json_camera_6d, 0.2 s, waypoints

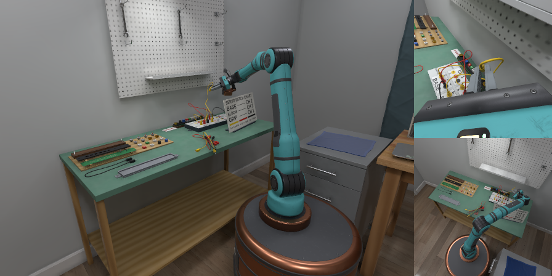R 38 -357 1727, -92 38 12, -20 -69 69, 10. Base. Camera 1252, -2 -94 -34
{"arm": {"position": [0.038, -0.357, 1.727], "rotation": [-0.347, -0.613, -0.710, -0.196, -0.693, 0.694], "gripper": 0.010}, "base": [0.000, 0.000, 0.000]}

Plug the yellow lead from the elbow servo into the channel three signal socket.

{"arm": {"position": [0.056, -0.329, 1.743], "rotation": [-0.378, -0.532, -0.758, -0.407, -0.640, 0.652], "gripper": 0.007}, "base": [0.000, 0.000, 0.000]}
